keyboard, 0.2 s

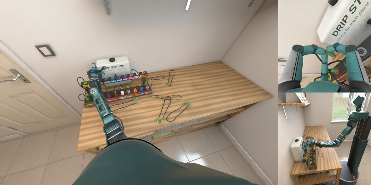R -340 456 615, -25 28 93, 7 96 -27, 7, tips 0 -8 133, 12 7 139, -12 7 139. Base. Camera 709, 0 77 64, 100 0 0

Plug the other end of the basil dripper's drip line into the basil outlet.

> f15 w10 k2 x7
